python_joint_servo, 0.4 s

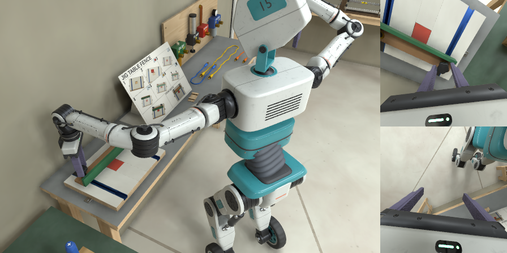R joints 156 67 -116 110 127 -115 46, 310 -340 292, -1 0 -100, 0 100 0, 128. L joints 70 110 -71 73 96 -92 33, 201 728 80, 0 0 -100, -93 37 0, 46. Torso joints 324. Base. Camera -721 755 965, 68 -37 -63, -48 -88 0
right.servo_j([2.730, 1.166, -2.022, 1.917, 2.214, -2.014, 0.796])
right.gripper.move(0.128)
left.servo_j([1.228, 1.922, -1.239, 1.282, 1.681, -1.613, 0.569])
left.gripper.move(0.046)
torso.move(0.324)
base.move(0.000, 0.000, 0.000)

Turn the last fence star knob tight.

right.servo_j([2.730, 1.167, -2.023, 1.918, 2.214, -2.013, 0.796])
left.servo_j([1.231, 1.920, -1.241, 1.280, 1.680, -1.614, 1.425])
